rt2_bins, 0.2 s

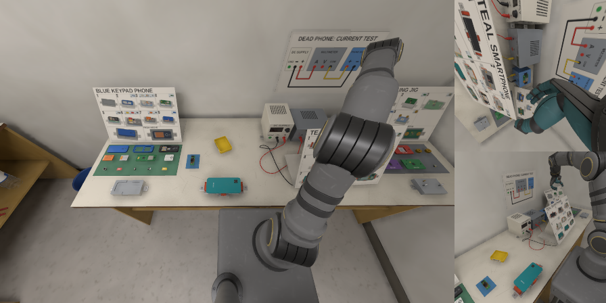R 441 -350 386, -36 -73 -58, 86 -3 -51, 43, tips 12 12 104, 18 67 105, 4 67 105. Base. Camera 12 158 737, 57 0 -82, 0 -100 0

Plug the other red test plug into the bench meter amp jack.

1 128 128 128 128 128 128 120 128 128 128 128 128 128 128 128 128 128 128 128
